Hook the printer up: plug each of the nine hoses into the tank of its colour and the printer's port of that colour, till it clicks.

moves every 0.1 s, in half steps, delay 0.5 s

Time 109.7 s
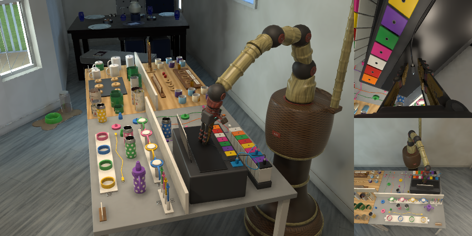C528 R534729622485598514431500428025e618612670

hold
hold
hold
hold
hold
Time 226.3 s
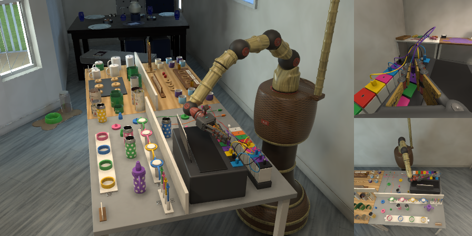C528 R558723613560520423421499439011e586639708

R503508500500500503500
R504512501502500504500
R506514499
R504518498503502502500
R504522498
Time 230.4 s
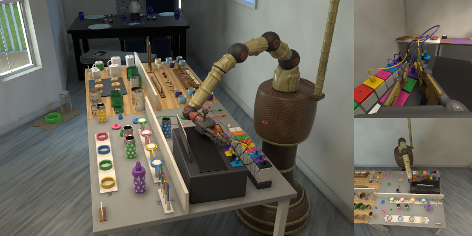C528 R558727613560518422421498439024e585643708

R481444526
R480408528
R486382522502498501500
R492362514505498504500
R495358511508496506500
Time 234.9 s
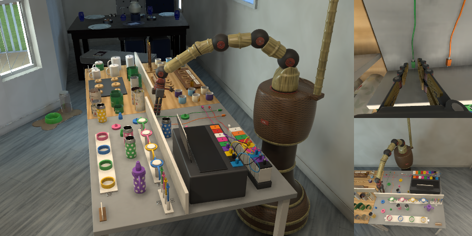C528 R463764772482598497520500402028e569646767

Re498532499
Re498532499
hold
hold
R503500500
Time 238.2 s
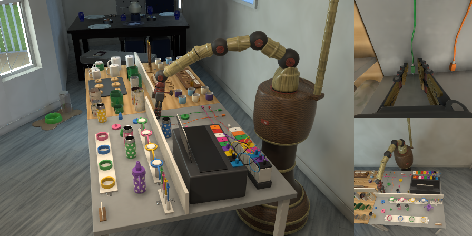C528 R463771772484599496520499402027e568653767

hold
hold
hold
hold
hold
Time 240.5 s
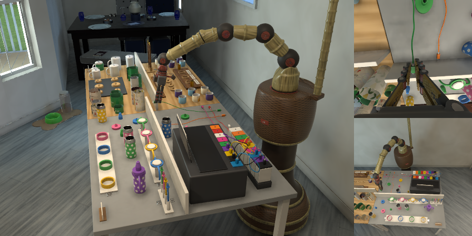C528 R471735774483598496523500403011e578625767

hold
hold
hold
R509490501
R509490501
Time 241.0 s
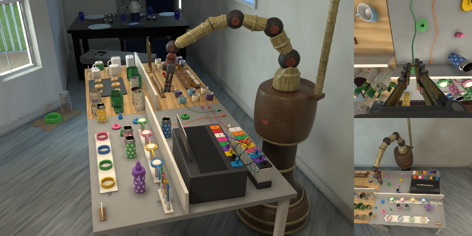C528 R480726775484599495528500404011e587613768

hold
hold
R510490500500498500500
R548468505501490498500
R589442510504480495500
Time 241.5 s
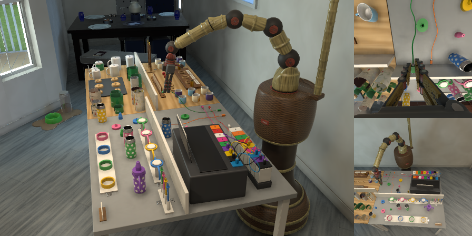C528 R481725776484599495528500404011e587612768

R617424513503470492500
R623422511504464488500
R617424506507458483500
R606420503510454480500
R597410499512452479500
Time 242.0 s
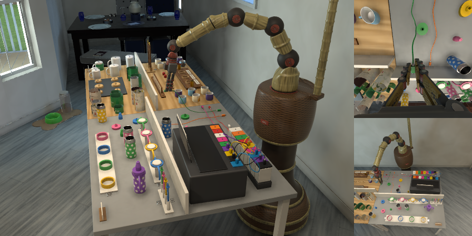C528 R492718777486599495537501407011e594605768

R588398497515452479500
R580386496519452481500
R571378495521452481500
R558370495522452484500
R549366494523452485500
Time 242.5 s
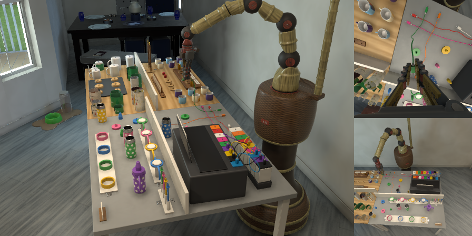C528 R519698779499600500569501427011e614588766

R539358494524450488500
R533354492525450489500
R526356484526452492500
R522362476525452493500
R520374465525452496500
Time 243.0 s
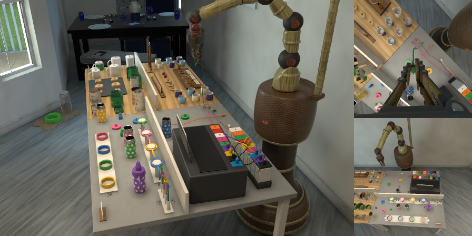C528 R534670778507598518591501458011e630576760

R519386457526452499500
R520404445528452503500e554492487
R518416434526452504500
R518432424525452506500
R517442416521452508500
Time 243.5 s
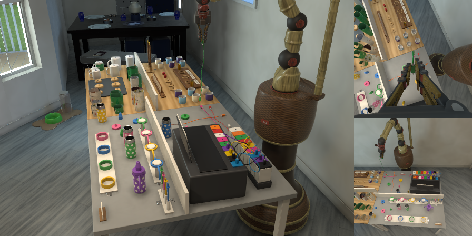C528 R540636773500591541600500501011e645568755

R517460406522452511500
R516472396521452512500
R514488386519452514500
R511498377517452515500
R510510371515450516500
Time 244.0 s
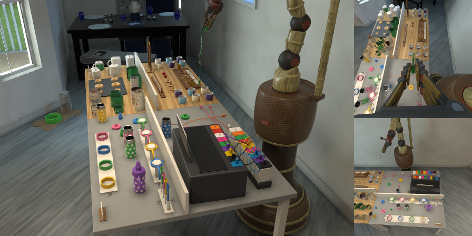C528 R544616755475579556591499542011e660566754

R508514367513450519500
R506516369512450521500
R504516372509450521500
R503518374509450521500
R500518374508450523500
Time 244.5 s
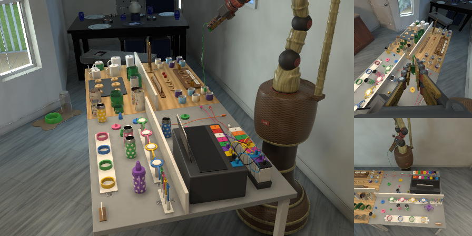C528 R548614725442563551565499576011e669566756

R497518374505450524500
R496518373502452524500
R496518373501456523500
R493518374499458522500
R491516377497464518500
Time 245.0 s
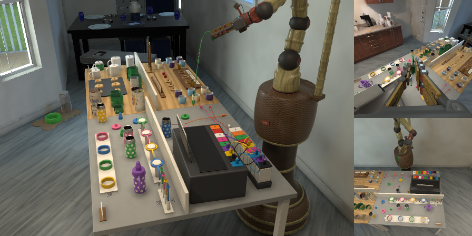C528 R549618691414544526528499596011e670568757

R490514381497468515500
R491512390498474513500
R490510399497480510500
R491508410497486508500
R490506421496490505500
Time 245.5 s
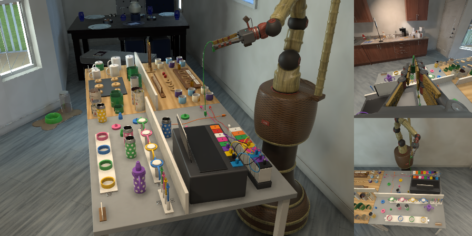C528 R548623655404525490489499599011e666571749

R492506433
R492504443
R494502454
R496500465
R498498479
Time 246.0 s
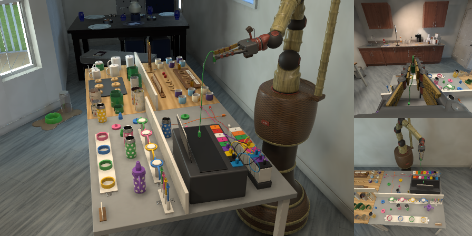C528 R547625631404518477477499597011e659575735

R498496489
hold
hold
hold
hold
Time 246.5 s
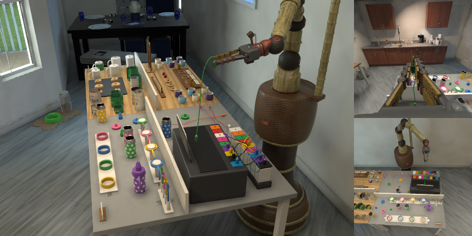C528 R546627619405518476476500597011e655578725

R500498503
R498500506
R495502506
R495500506
hold
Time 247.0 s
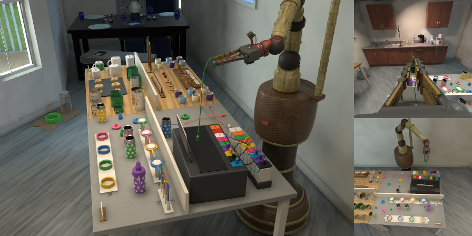C528 R546627618405518476476500597011e655578724

R499496504
hold
hold
hold
hold
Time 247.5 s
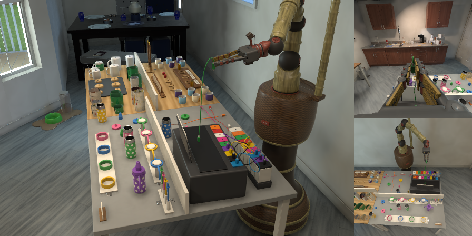C528 R545627618405518476476500597011e654579724

hold
hold
hold
R502508504
R502518504
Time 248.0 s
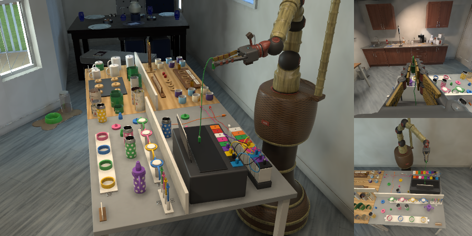C528 R545627618405518476476500597011e654579724

R502518504
R499510504
R499506504
R501506506
R501506506
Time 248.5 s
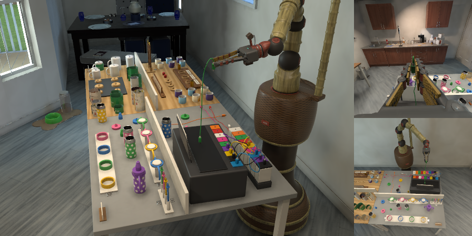C528 R545630619405518476476500597011e654579724

R502506504
R500506503
R500506503
R499506504
R499506504
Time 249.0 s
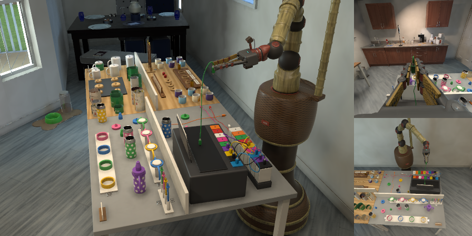C528 R545632619405518476476500597011e654580723

R501504506
R501504508
R498506526
R495510551
R491516580
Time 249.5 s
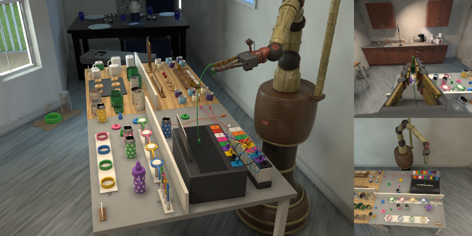C528 R545635618405518476476500597011e653581722

R489526601
R490544602
R493562594
R501578577
R513584564
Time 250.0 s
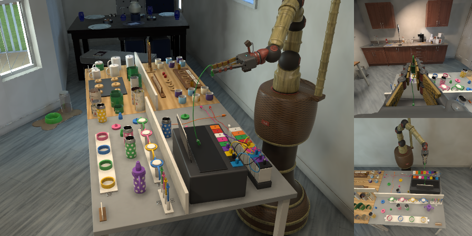C528 R544638627405518476476500597011e655580728

R540578547
R571566532
R593548511
R603538498
R600546496
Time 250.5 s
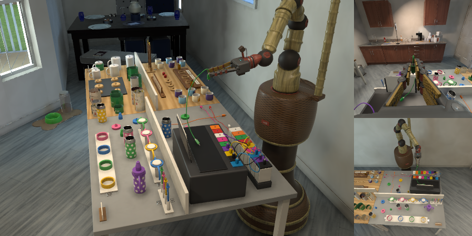C528 R544657650405518476475500597011e657582737

R593558498
R582570503
R575578510
R565588513
R558594512
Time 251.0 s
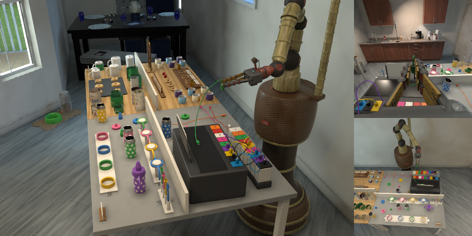C528 R568671652404518476476500597011e662584737

R546600509
R536602509
R524606508
R517606507
R508604506
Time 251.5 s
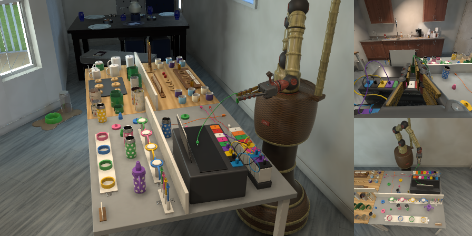C528 R585694654404517477476500597011e663592726

R505596504
R503580502
R502560504
R501532506
hold
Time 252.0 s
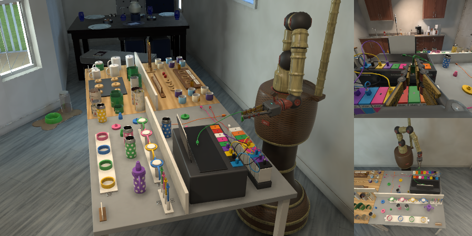C528 R590721654404517477477500597011e662609708

hold
R500496503
hold
hold
R500496500
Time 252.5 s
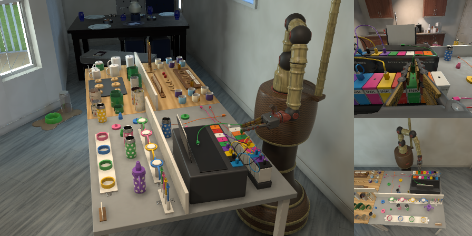C528 R590733655404517476476500597011e661620700

R500496500
hold
hold
hold
R502498504
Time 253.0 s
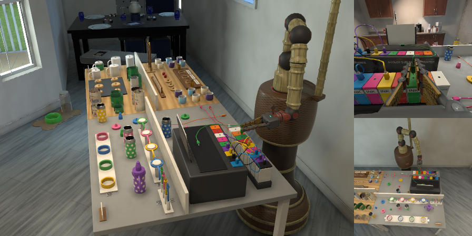C528 R590733654404518476476500597011e661620700

R505502506
R505504506
R504506505
R500508503
R500508503
R500508503
R500506503
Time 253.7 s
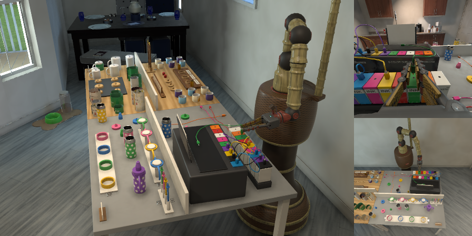C528 R591733655404518476476500597011e661621700

R500508503
R500508503500498497500
R500510503
R500512503501500496500
R500516503502500494500
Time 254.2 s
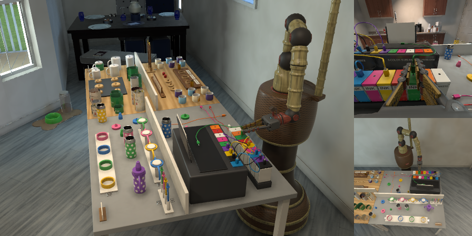C528 R591736655404517477476500597011e661623698

R500518503
R499522504
R499526504
R498528503
R498532503
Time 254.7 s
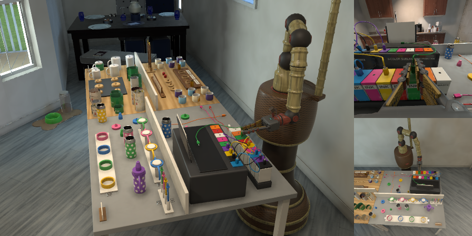C528 R591737655404517477476500597011e661624697

R498530503
R498532503
R497500500500500500500
hold
R497498500500500497500
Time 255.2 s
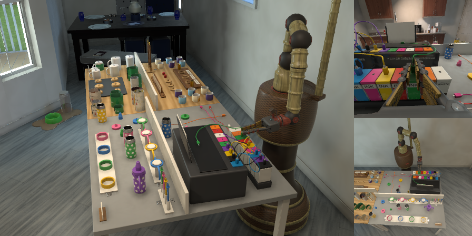C528 R591739655404516477476500597011e661627696

hold
hold
hold
R500496503500500500500
hold
